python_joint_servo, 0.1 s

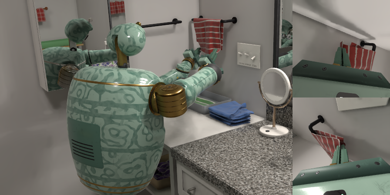R joints 110 0 -124 56 0 -85 57, 777 -27 1174, 81 3 58, 57 -21 -79, 2. L joints 81 -8 -18 37 -91 -26 32, 859 129 1161, 93 8 37, -38 16 91, 2. Torso joints 245. Base. Camera -907 -1005 1508, 72 64 -28, 64 -76 -7
right.servo_j([1.917, 0.001, -2.161, 0.971, -0.006, -1.489, 1.003])
right.gripper.move(0.002)
left.servo_j([1.408, -0.138, -0.306, 0.643, -1.582, -0.456, 0.557])
left.gripper.move(0.002)
torso.move(0.245)
base.move(0.000, 0.000, 0.000)

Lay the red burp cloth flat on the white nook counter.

right.gripper.move(0.001)
left.gripper.move(0.001)
